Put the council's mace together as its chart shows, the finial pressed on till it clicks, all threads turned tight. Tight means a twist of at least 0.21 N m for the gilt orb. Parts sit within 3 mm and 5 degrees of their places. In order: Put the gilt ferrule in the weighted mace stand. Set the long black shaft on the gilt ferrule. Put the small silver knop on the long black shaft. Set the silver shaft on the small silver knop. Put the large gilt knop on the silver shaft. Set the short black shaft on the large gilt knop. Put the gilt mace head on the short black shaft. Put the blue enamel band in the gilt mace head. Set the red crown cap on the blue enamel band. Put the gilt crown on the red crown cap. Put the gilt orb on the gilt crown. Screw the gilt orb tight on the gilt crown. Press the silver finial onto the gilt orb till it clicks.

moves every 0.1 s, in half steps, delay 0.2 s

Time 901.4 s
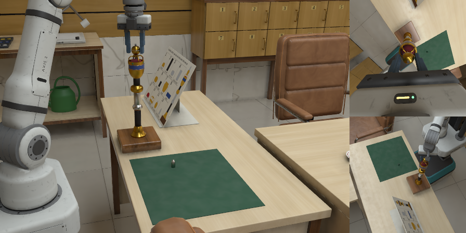C522 R462573583500600500599500485041e419513500

R500498500500380500500
R500500500500378500500
R500500500498378500500
R500500500498378500500
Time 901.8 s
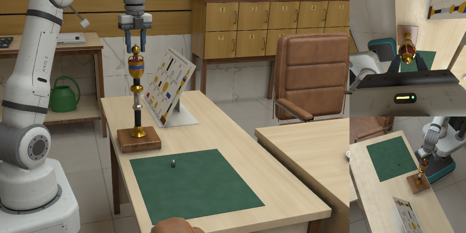C522 R463572583500600500585500552041e420513500

R500500500500378500500
R500498500500378502500
R500498500500378502500
R500500500500378500500
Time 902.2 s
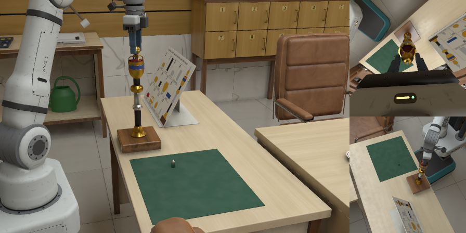C522 R463573583500600500514500599041e420513500

R500500498500378500500
R498500498498378500500
R500500500498378500500
R500500500500378500500
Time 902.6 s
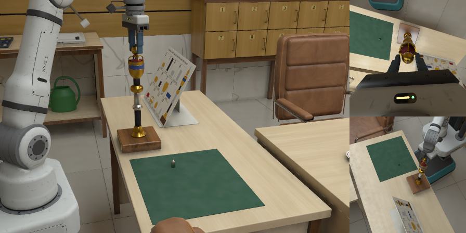C522 R463572583500600500433499574041e420513500

R500500500500378500500
R500500500500378500500
R500500500500378500500
R500500500500378500500
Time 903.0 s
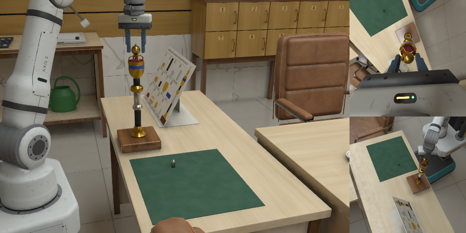C522 R463572583500600500400500495041e420513500

R500500500500378500500
R500500500500378500500
R500500500500378500500
R500498500500378500500
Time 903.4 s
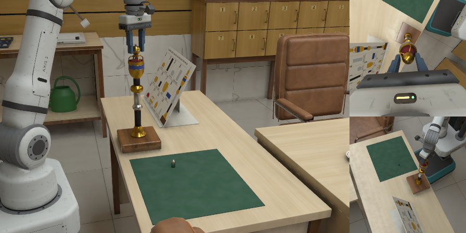C522 R463573583500600500440500420041e420513500

R498498500500378500500
R500500500500380500479
R500500500500396500500
R500500500500418500500
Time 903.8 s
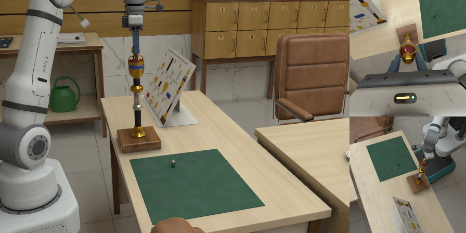C522 R463572583500600500524500403041e420513500

R500500500500452500500
hold
hold
hold
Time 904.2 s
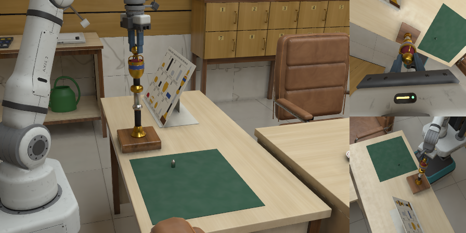C522 R463572583500600500574500433031e420513500

hold
hold
R500500498500524500500
R500500498500554500500
R500500498500586500500
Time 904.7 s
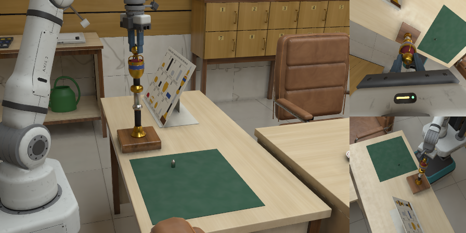C522 R463572583500600500574500433031e420513500

R500500500500608500500
R498500500500620500500
R498500500500622500500
R498500500500622500500
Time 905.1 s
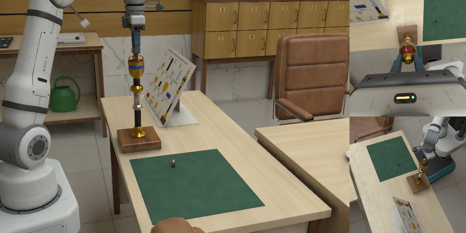C522 R463573583500600500517500402031e420513500

R498500502500622500500
R500500502500622500500
R500500502500622500500
R500500502500622500500
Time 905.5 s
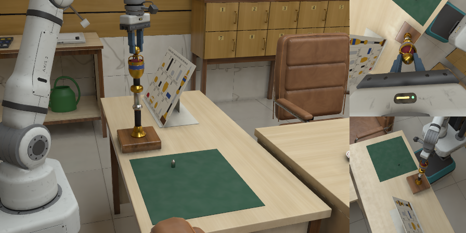C522 R463573583500600500435500424031e420513500

R500500502500622498500
R502500502500622498500
R502500502500622498500
R502500502500624498500
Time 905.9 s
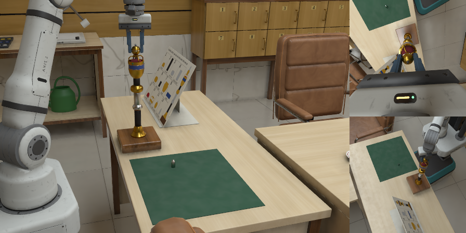C522 R463573583500600500400500502031e420513500

R502500502500624498500
R503500503500622498500
R503500503500622498500
R503500503500622498500
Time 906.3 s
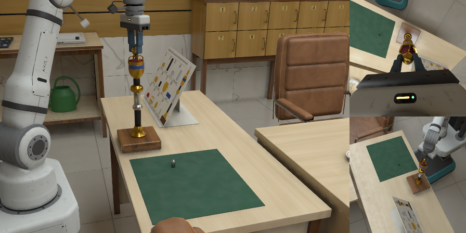C522 R463573583499600500438500579031e420513500

R504500501500622498500
R504500501500622498500
R504500501500622498500
R504500499500624498500
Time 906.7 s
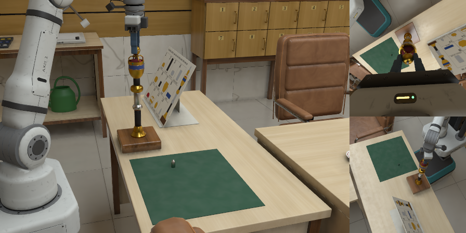C522 R463573583499600500521500598031e420513500

R504500499500624500500
R502500498500622500500
R502500498500618498500
R502500498500604498500
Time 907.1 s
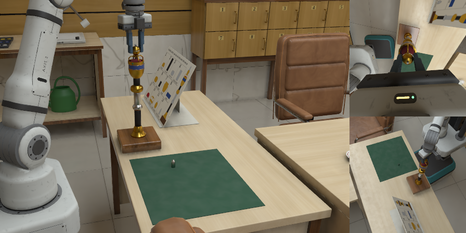C522 R463573583499600500589500546031e420513500

R502500498500580500510
R500500498500524500500
R500500498500466498500
R500500500500418498500
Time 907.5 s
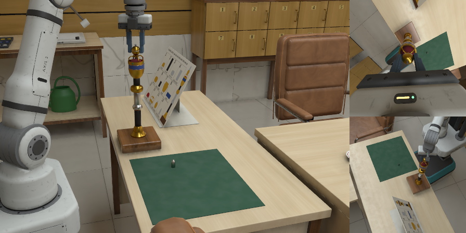C522 R463573583499600500598501482037e420513500

R500498500498392500500
R500500500498380500500
R500500500500378500500
R500500500500378500500
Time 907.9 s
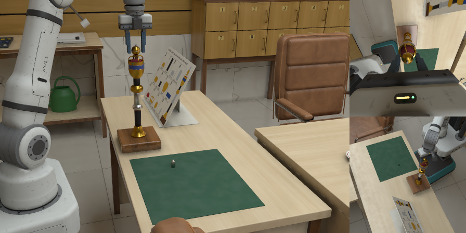C522 R463573583500600500591500542041e420513500

R500498500500378500500
R500500500500378500500
R500500500500378500500
R500500500498378500500
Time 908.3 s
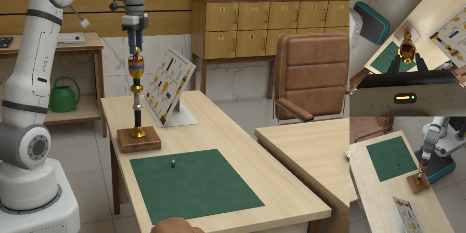C522 R463573583500600500526500597041e420513500

R500500500498378500500
R500498500500378500500
R500498500500378502500
R500500500498378500500
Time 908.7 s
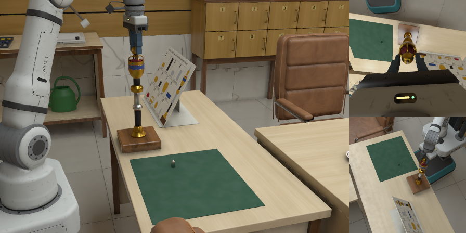C522 R463573583500600500442500581041e420513500

R500500500498378500500
R498500498500378500500
R500500498500378500500
R500500500500378500500
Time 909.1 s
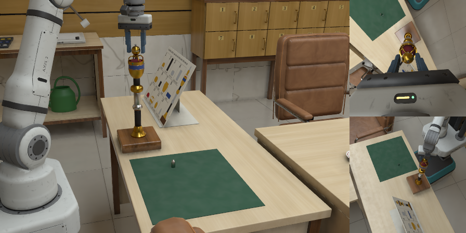C522 R463573583500600500400500507041e420513500

R500498502500378500500
R500500500500378500500
R500500500498378500500
R500500500498378500500
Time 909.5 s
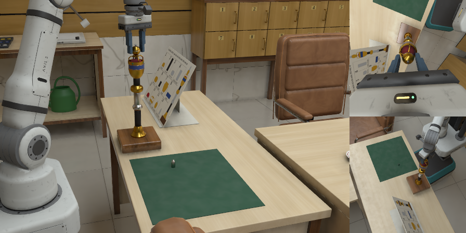C522 R463573583500600500431500427041e420513500

R500500500500376500500
R500500498500376500500
R500498498500382500479
R500498500500396500500
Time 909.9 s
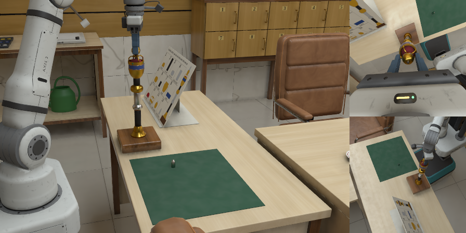C522 R463573583500600500513500401041e420513500

R500500500500418500500
R500500500500452500500
hold
hold
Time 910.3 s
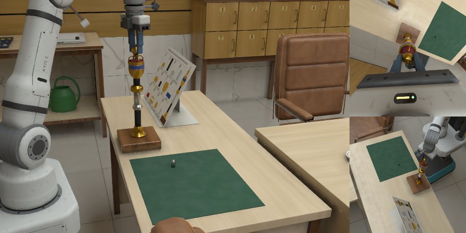C522 R463573583500600500572500431031e420513500

hold
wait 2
R500500498500524500500
R500500498500554500500
R500500498500586500500
